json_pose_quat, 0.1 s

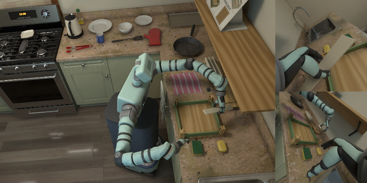R 450 -352 1142, 11 19 -97, 51 83 22, 81, tips 13 -9 104, 18 88 105, 3 88 105. L 616 18 1096, -21 -6 -98, -66 75 9, 35, tips 13 -13 104, 18 -60 105, 3 -61 105. Base. Camera 508 -1023 2421, -27 60 -76, 94 34 -7
{"right": {"position": [0.450, -0.352, 1.142], "rotation": [0.029, 0.268, 0.957, 0.109], "gripper": 0.081, "thumb": [0.013, -0.009, 0.104], "index": [0.018, 0.088, 0.105], "middle": [0.003, 0.088, 0.105]}, "left": {"position": [0.616, 0.018, 1.096], "rotation": [0.109, 0.355, -0.929, -0.009], "gripper": 0.035, "thumb": [0.013, -0.013, 0.104], "index": [0.018, -0.060, 0.105], "middle": [0.003, -0.061, 0.105]}, "base": [0.000, 0.000, 0.000]}

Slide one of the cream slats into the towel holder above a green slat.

{"right": {"position": [0.452, -0.346, 1.143], "rotation": [0.029, 0.263, 0.958, 0.114], "gripper": 0.063, "thumb": [0.013, 0.003, 0.104], "index": [0.018, 0.076, 0.105], "middle": [0.003, 0.076, 0.105]}, "left": {"position": [0.612, 0.018, 1.096], "rotation": [0.105, 0.346, -0.932, -0.003], "gripper": 0.020, "thumb": [0.014, -0.027, 0.102], "index": [0.017, -0.052, 0.103], "middle": [0.003, -0.054, 0.103]}}
